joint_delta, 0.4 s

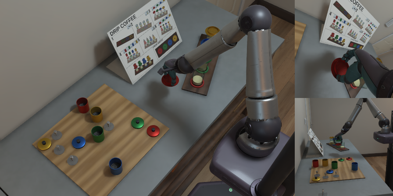R joints 36 41 29 113 -112 26 115, 544 -122 989, 1 0 -100, 87 -49 1, 54, tips 15 11 125, 24 79 125, 6 80 125, -10 42 56, -22 42 51. Torso joints 804. Base. Camera -35 720 2180, 39 -46 -80, -76 -65 0

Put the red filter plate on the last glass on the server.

R592448448517544451476485t501514499i499493500m500493498r500500500l500500500 B500500500
